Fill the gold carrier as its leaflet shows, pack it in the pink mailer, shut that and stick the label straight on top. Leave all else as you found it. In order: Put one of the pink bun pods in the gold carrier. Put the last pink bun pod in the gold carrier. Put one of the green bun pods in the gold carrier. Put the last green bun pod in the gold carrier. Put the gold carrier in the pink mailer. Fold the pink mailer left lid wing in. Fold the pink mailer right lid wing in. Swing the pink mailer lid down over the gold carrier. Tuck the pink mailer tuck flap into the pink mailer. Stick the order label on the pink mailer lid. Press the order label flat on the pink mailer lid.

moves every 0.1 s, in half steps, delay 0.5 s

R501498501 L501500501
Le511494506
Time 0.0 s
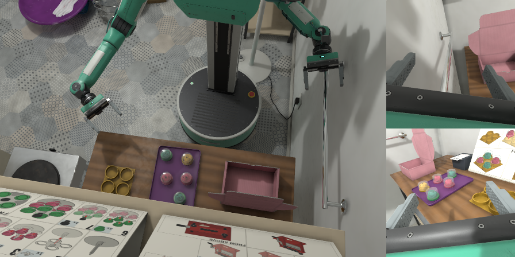C567 R393803384567507426426497432110e404786503 L610765397491508401407536511110e574769535

Le528484514
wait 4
B501498503
B503493512
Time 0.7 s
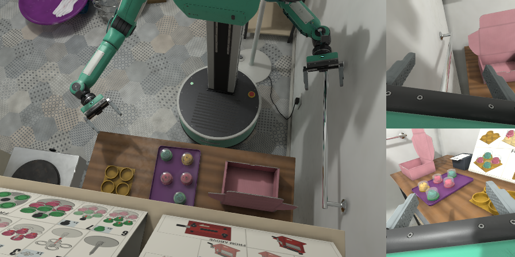C567 R393803384567507426426497432110e404786503 L609765397491508401407536511110e578767537

B506486526
B510479539
B514473551
B517468562
B519464570
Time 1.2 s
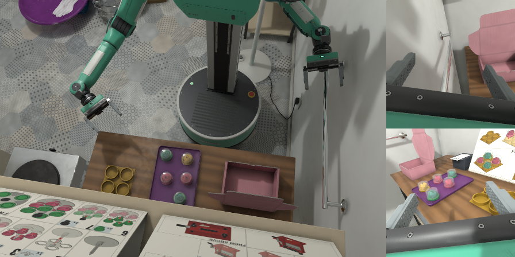C567 R394803382568507427427497431110e403786501 L610765399493508401407536510110e576767537

B521460575
B522459577
B522459578
B521461576
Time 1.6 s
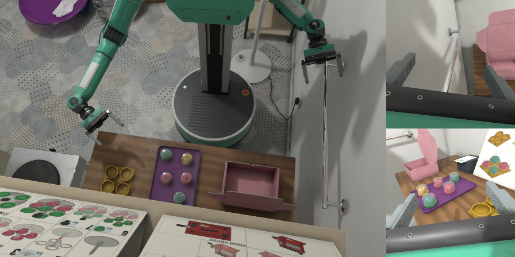C567 R399803363578507437437497422110e392786483 L611765410507508401407536497110e558767542

B519463571
B517467563
B514472552
B511479540
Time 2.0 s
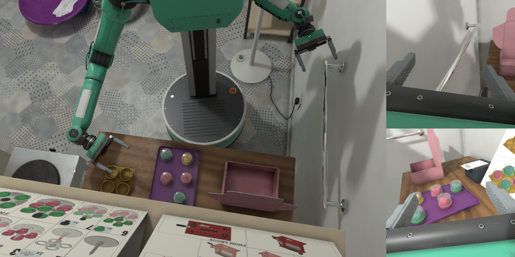C567 R412803336590507456456497410110e379786450 L609765427528508404410536476110e529767545

B507486527
B503493514
hold
hold
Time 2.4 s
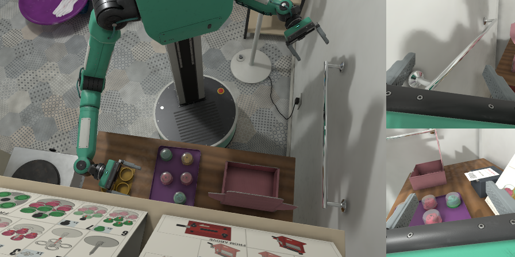C567 R428803315596507473473497404110e375786422 L605765441545508411416536460110e504767542

hold
hold
R516498499494496511466 L492500492493506513476
R535498501486490525500 L483502483484512530500
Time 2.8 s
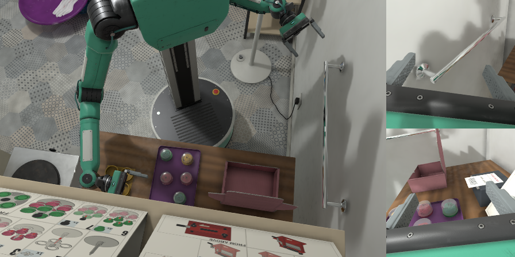C567 R434803310597507478478497402110e375786414 L604765445550508414418536456110e498767541

R552496504477484540500 L473506473477518548500
R561498507472480548500 L466508466474520559500
R562500511466478551500 L460506460472520565500
R559504514460474551500 L459506462473520569500
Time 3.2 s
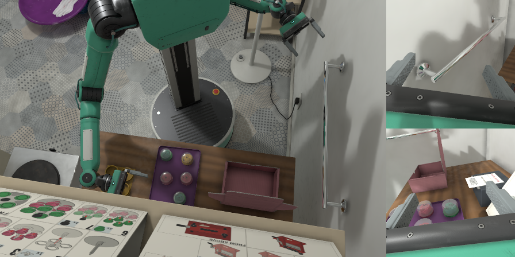C567 R435804310597509479479495402108e374786413 L603765444548508413416533456106e498767541

R551508517459472549500 L459506462474520571500
R548510520458468548500 L459506462476518572500
R544514521456466547500 L460506460479516575500
R538514521456464547500 L462506462482514575500
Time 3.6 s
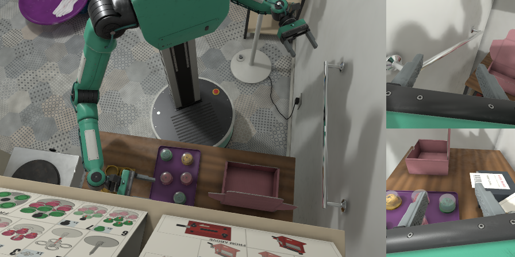C567 R447804311592536487497472404076e370782407 L596766437534507406407490466086e505766546

R532514521456460544500 L462506462483514576500
R527514521458456542500 L463506463484512578500
R523516520458452542500 L465504462486512579500
R520516520460450542500 L466504460489512579500
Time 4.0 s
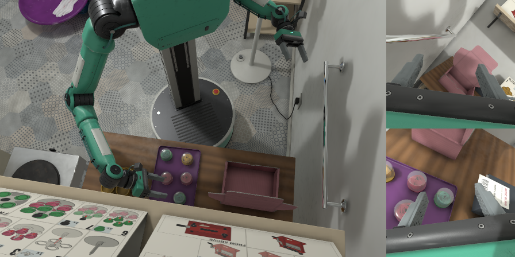C567 R457806314577563490531449420076e368777399 L588767428519503402422439483086e513766549

R516514518460448542500 L468506459490512581500
R513512516462446541500 L468506459493510581500
R510510513465444541500 L469506458496510581500
R507508513466442540500 L470506456496510581500
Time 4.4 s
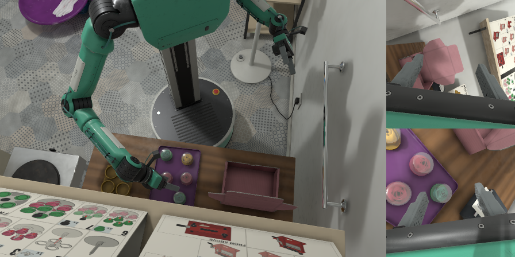C567 R463810318557581488569445453076e368773392 L580769420509499400466406498086e523766551

R504508510469438540500 L472508455498508581500
R504506507472436540500 L470506453501508581500
R503502506473434541500 L472508452501508581500
R500502506474432540500 L475508449504508581500
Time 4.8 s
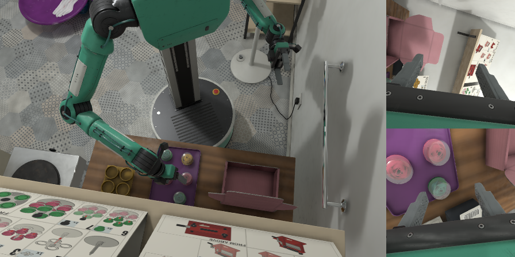C567 R466813321536591482593463498076e370770384 L573770410503496400524403504086e538767552

R499502504477432540500 L473508448507508581500
R497500503480430540500 L470508445511506579500
R497498503483428540500 L473508442513504578500
R493498501484426538500 L473508439513504578500
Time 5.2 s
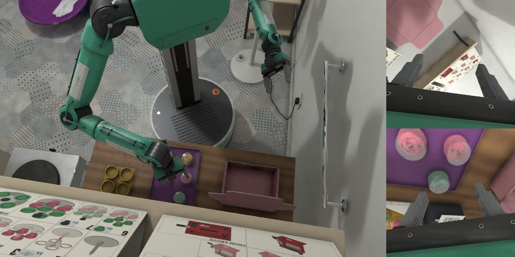C567 R467815322517595473586499552076e373766376 L567772398500496400579439502086e556769547

R494500503487426538500 L472508438515504578500
R492500503487424538500 L472506438518502575500
R492502503490422538500 L472504438521500572500
R487502504493422538500e496462473 L472502438523500568500e538522408
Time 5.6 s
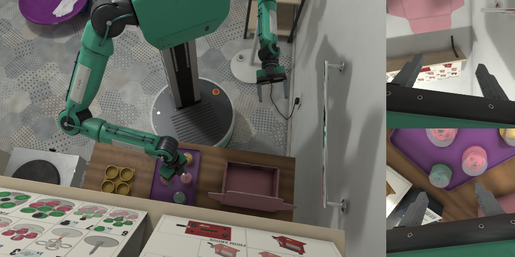C567 R466815323505594465545529585076e375761370 L561774386497502400600492497086e572773535

R486502506494422537500 L472498435527496567500e530524402
R484504507496422535500 L473496433528494565500
R483506508499420535500 L470494433532490564500
R480506511499420535500 L469490435535488561500
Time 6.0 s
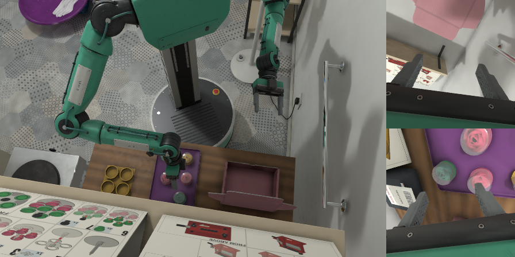C567 R465816323500591459485541590076e374755364 L556776372493512401589546499086e581779519

R477506514500420531500 L472486441535484552500
R475508517501418530500 L475484449535482544500
R472508523503416528500 L479482459535480538500e451524388
R470506527503418525500 L482480467534480531500e453514394
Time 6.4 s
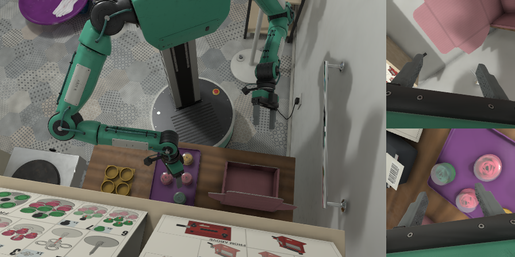C567 R462817324500590457435533569076e372747360 L551776359489526404563577514086e583785498

R470506532504418521500 L484482476534478526500e453506400
R472506537504420518500 L486482483531478520500
R474504534504432513500 L490486493527480516500
R483500528504450507500 L493490499521484510500
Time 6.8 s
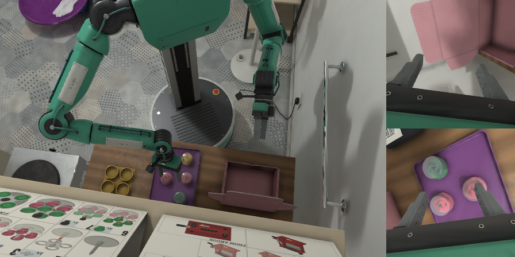C567 R456819327506591459401512512076e367739359 L545772347489549413527585544086e573792475

R491498517501472504500 L499494501513492504500
hold
hold
hold
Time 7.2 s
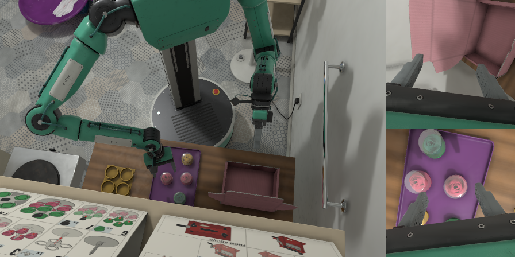C567 R451820333514593466406501465076e359731361 L542770343493563423509578562086e564793457

hold
hold
R500498503 L501498504
R501498504 L503498506
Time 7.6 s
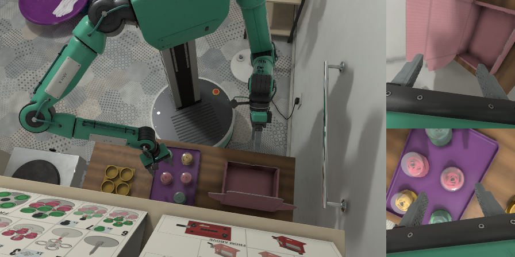C567 R450820335516594469412500453076e358729362 L542769343494567426505574567086e562792453

hold
hold
hold
R500524494
R500552489
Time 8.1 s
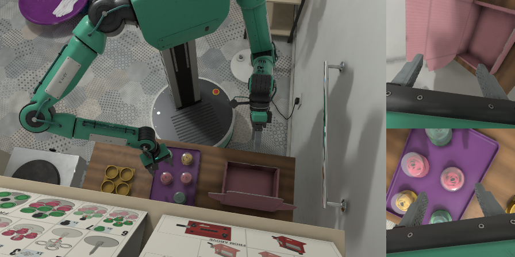C567 R450820335516594469411500454076e358729362 L542769343494567426506574567086e562792453

R503570483
R507568482
R509554483
R507540490
R504518496
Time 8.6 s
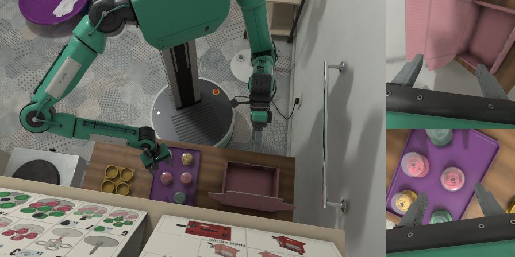C567 R450824334516594469411500454076e359732361 L542769344494567426506574567086e562792453

R501504501
hold
R500498503500500500471
hold
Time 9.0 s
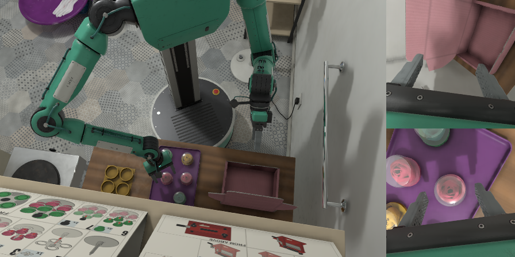C567 R451837330516594469411500454076e364738360 L542769343494567426506574567086e562792453

hold
hold
R501484501
R501458501500500500493
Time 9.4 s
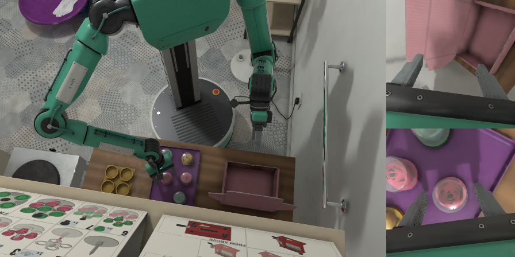C567 R451839330516594469411500454075e365738360 L542769344494567426506574567086e562792453

R493432501500500500504
R479418499500498500500e466448503
R452432497500496500500e450442515
R419462493500494500500
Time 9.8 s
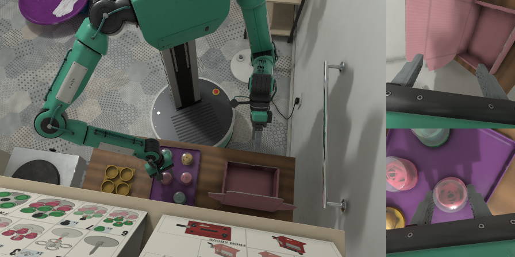C567 R451838330516594469411500454051e364738360 L542769344494567426506574567086e562792453

R397490490500494500500
R390498489500494500500
R390500489500494500500
R391500487500494500500
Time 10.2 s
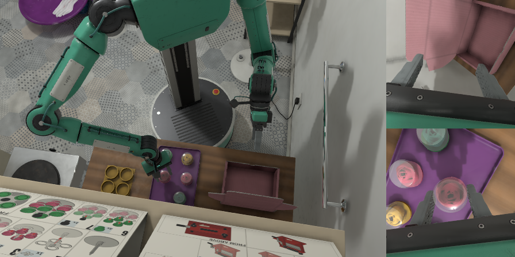C567 R448825329517594469412500453051e357728362 L542769344494567426506574567086e562792453

R391500487500494500500
R390500489500494500500
R390500489500494500500
R390500489499494501500
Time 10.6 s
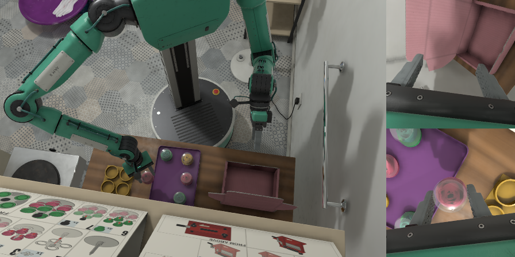C567 R427823327518594470414500449051e343719372 L542769344494567426506574567086e562792453

R405510490499494501500
R429528494
R459540499500496500500
R483538500
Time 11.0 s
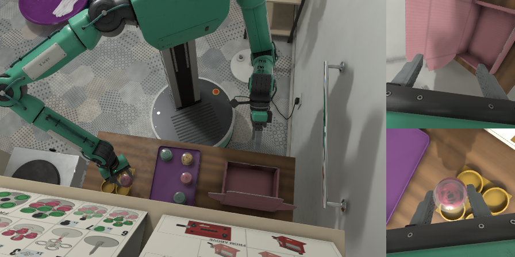C567 R404823324519594471416501445051e334711383 L542769344494567426506574567086e562792453

R499526501
R501510504
R501500504
hold
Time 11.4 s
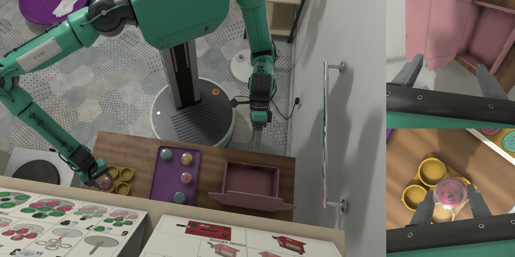C567 R386827322520594472418500442051e332709386 L542769344494567426506574567086e562792453

hold
hold
hold
R504496501
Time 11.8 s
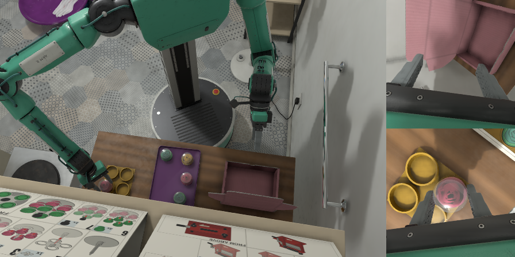C567 R385832322520594472419500441051e333711384 L542769343494567426506574567086e562792453

hold
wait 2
R501514501
R501528501
R503532503
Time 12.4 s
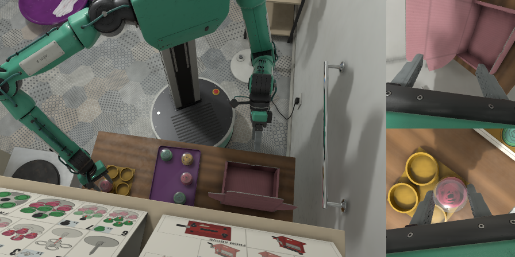C567 R385832322520594472419500441051e333711384 L542769344494567426506574567086e562792453

R500524503500500500517
R500512503
R500502503
hold
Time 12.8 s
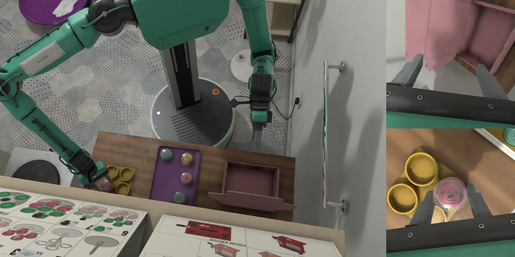C567 R385835322521594472419500441051e335713383 L542769344494567426506574567086e562792453

R503494503
R501472501
R504448501499500501508
R520432506499502501500
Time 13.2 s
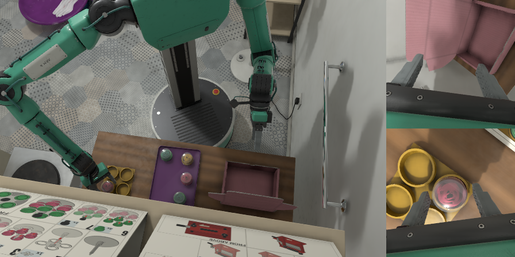C567 R385839322521594472419501441068e336715381 L542769344494567426506574567086e562792453

R544434510500502500500
R574456511500504500500
R596482514500504500500e523516466
R609498516500504500500 L501500501
R612500516500506500500
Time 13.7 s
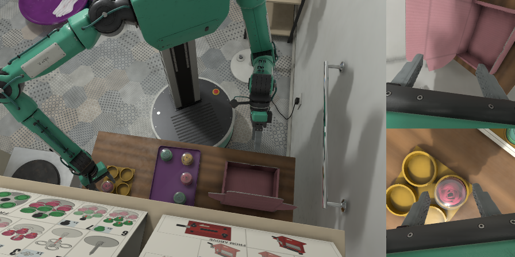C567 R386832322520594472419500442076e333711385 L542769343494567426506574567086e562792453

R612500519500506500500
R609498519500506500500
R610498517500504500500
R610500517500504500500
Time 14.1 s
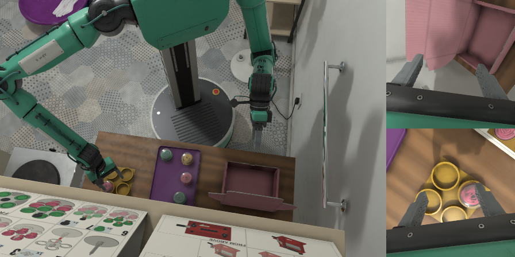C567 R402825324519594471417500444076e336713380 L542769344494567426506574567086e562792453

R610498517500506500500e568544446
R610498517500506500500e569540448
R610498517500504500500e578542451
R609500519500504500500e582544455
